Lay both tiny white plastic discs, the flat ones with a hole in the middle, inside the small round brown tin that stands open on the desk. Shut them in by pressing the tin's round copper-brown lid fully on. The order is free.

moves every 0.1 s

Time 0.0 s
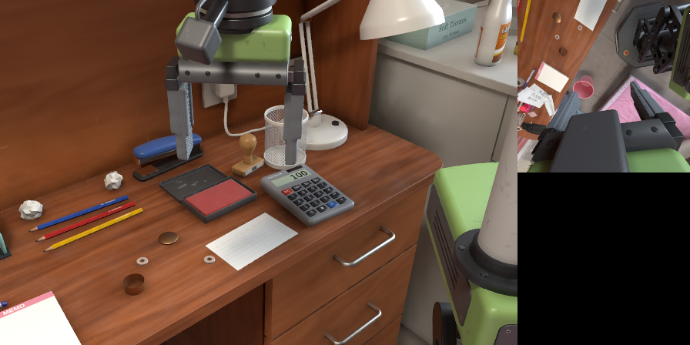C532 R493569363500600500600500492094e550479366

R501499500500500500494
R501501500500499500500
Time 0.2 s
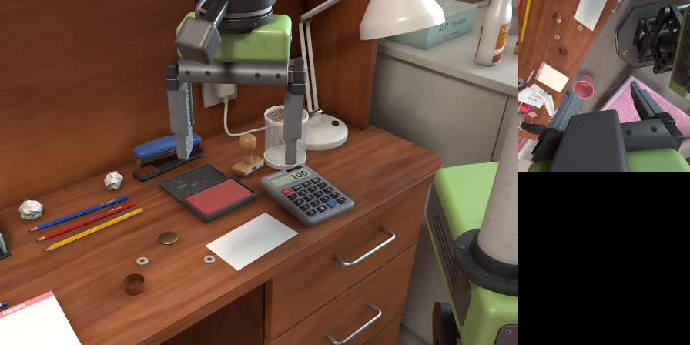C532 R493569363500600500600500492094e550479366

R500503501500496500488
R499509503501492501500
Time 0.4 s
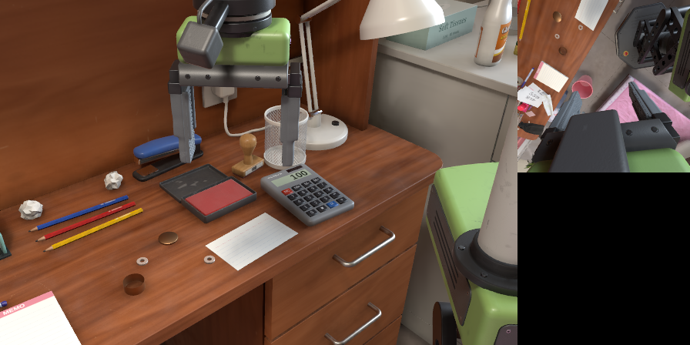C532 R493570363500600500600500495083e550479366

R498515505501487502487
R498520506501483502500
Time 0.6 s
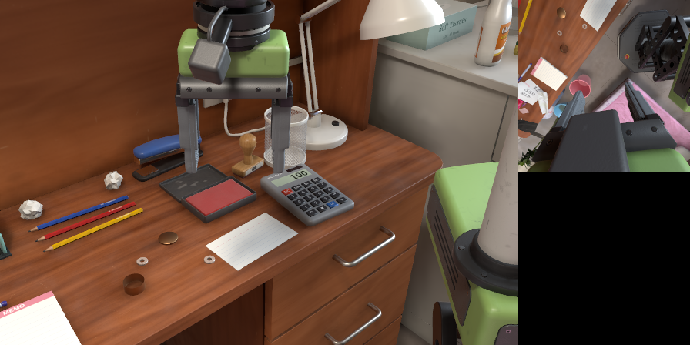C532 R492574365499600501600501505075e549480366

R497522508502481502494
R496523509502480502500
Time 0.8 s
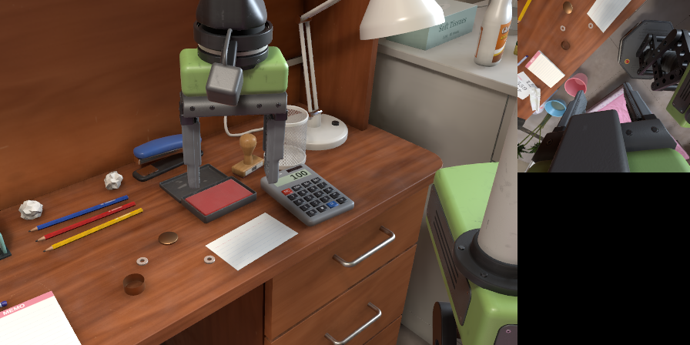C532 R491579366498600502598502519069e547482366

R496523510502480502494
R495522511501480502500
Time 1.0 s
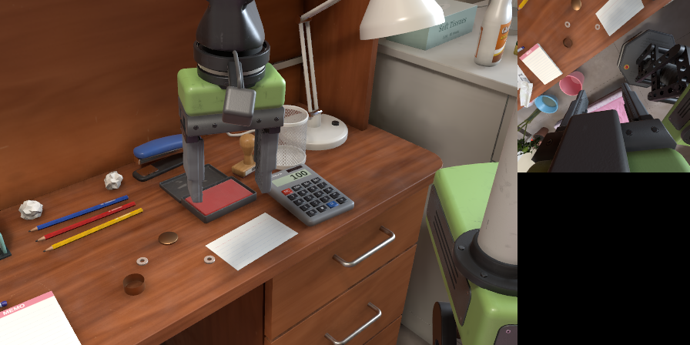C532 R490584368496600503594503533063e544484366

R495522511502480503494
R495521512502480503500
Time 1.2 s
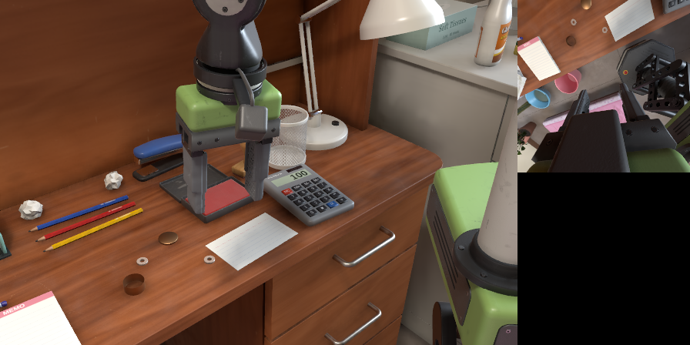C532 R489588371494600503588504546057e542486367

R495521512502480502494
R495520513501480502500
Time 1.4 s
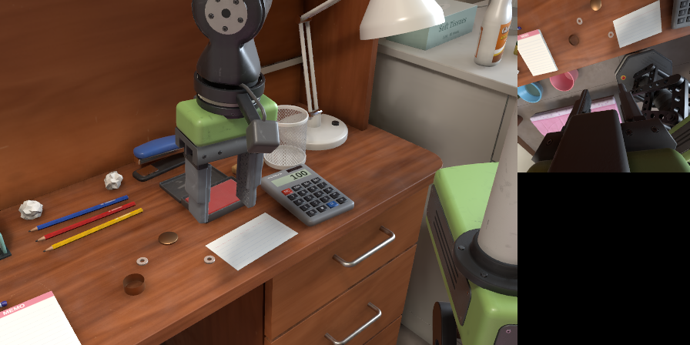C532 R487593373492600503581504559051e539488368

R495520514502480503494
R495519515502480503500
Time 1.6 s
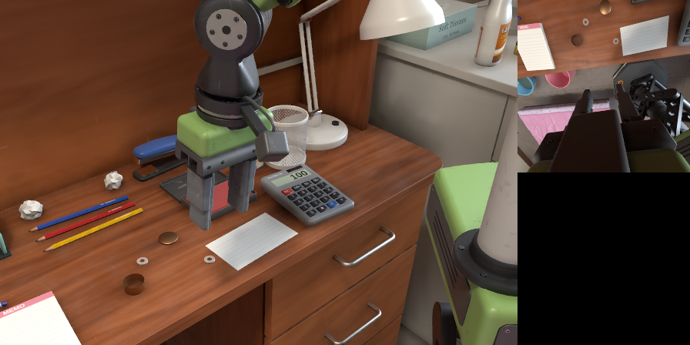C532 R487596375491600503574505567045e537490370

R495518515502479502494
R494517516502480502500
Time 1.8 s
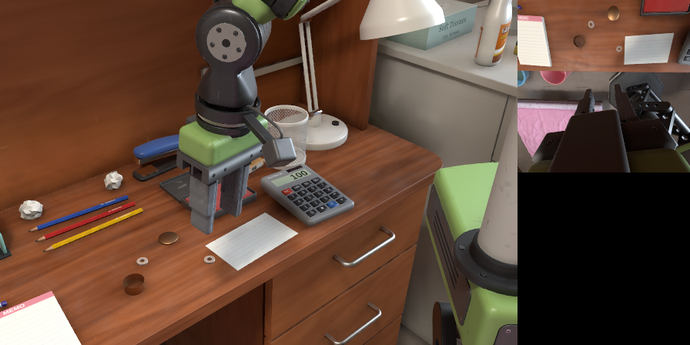C532 R485601379488599503560505580039e535493371

R494517516501480502494
R495517517501480502500
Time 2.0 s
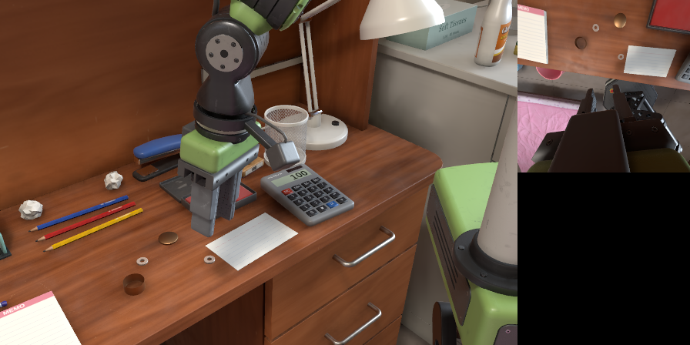C532 R483605383487599501548505587033e533496373

R495516517502480503494
R494516516502479503500
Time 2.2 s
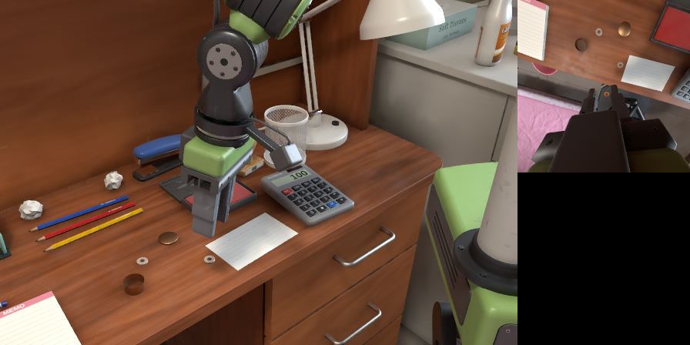C532 R483608385485599501539505592027e531499376

R495516517502479502500
R495516517502480502500
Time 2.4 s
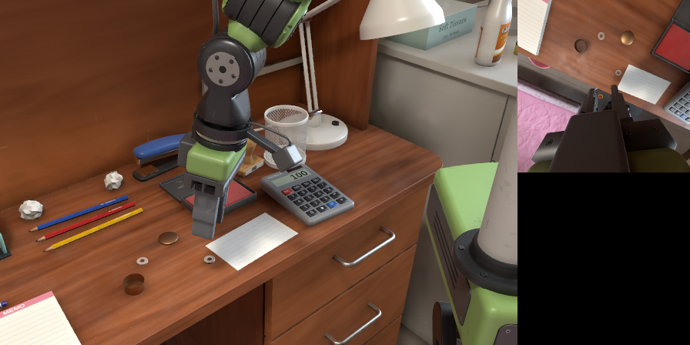C532 R481612390484599500521504598027e530502378

R495516517502480502500
R495516516502480503500
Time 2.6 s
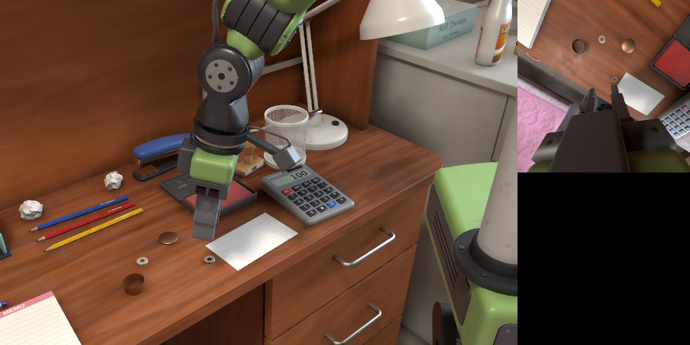C532 R480616393483598498507503600027e528505380

R496517515501480503500
R497518512501481502500
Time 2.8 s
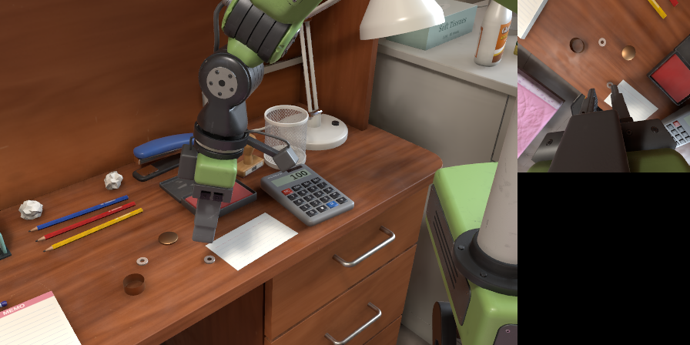C532 R479620396481598496492502600027e527509383

R498518509502482502500
R499515505502486502500
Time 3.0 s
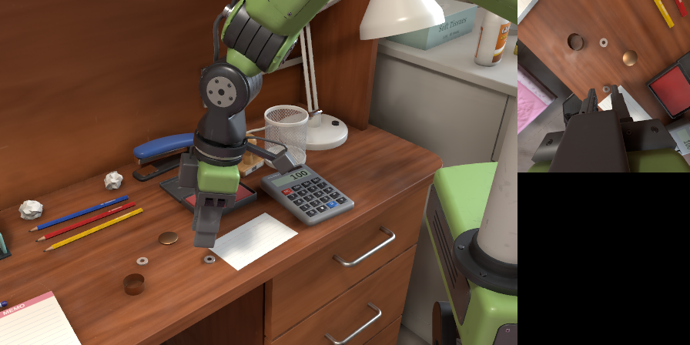C532 R478624398481598495480501598027e526513385

R500510502501490501500
R501505500
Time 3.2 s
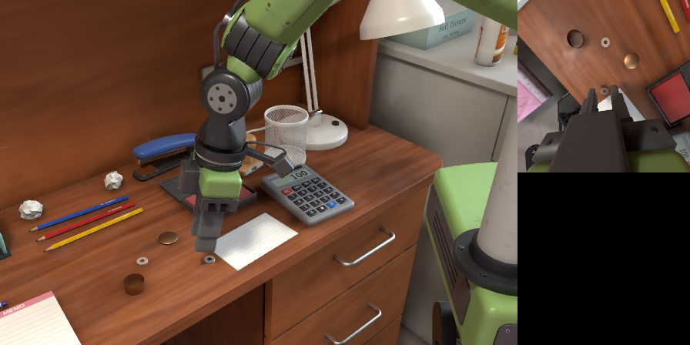C532 R478626398480598494474500597027e525515386

R501501500500498501500
hold
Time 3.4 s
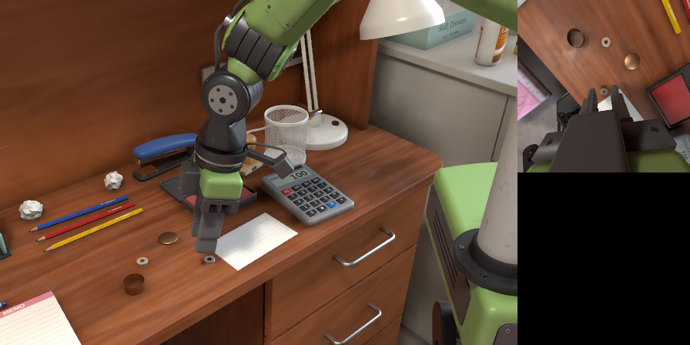C532 R478626399480598494473500596027e525516386

R501499499500500500500
hold
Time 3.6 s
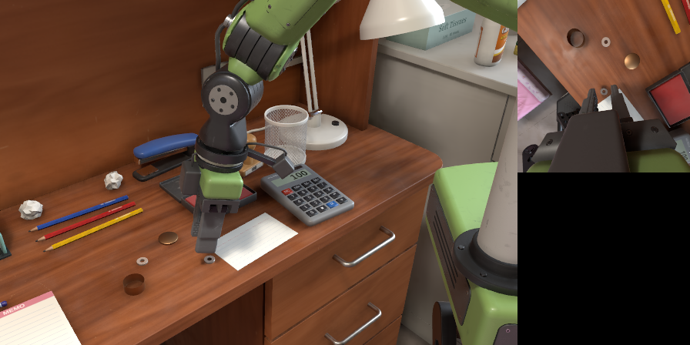C532 R478626399480598494474500596027e525516386

hold
R501501499
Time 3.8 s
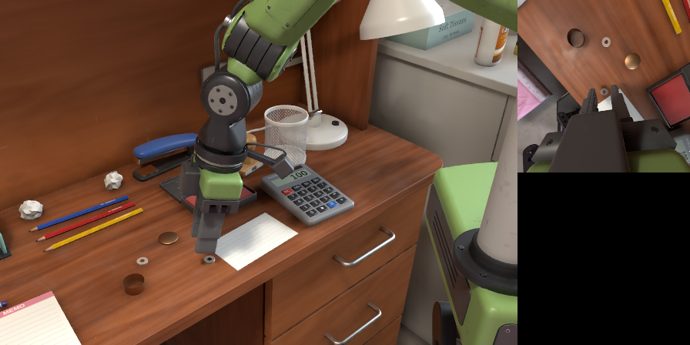C532 R478626398480598494474500596027e525516386

R501505499
R500510498
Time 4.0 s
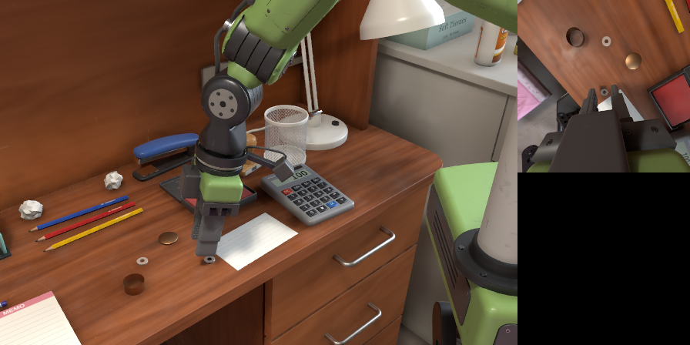C532 R478627398480598494474500596027e524517386

R500512498
R500511498e494512496
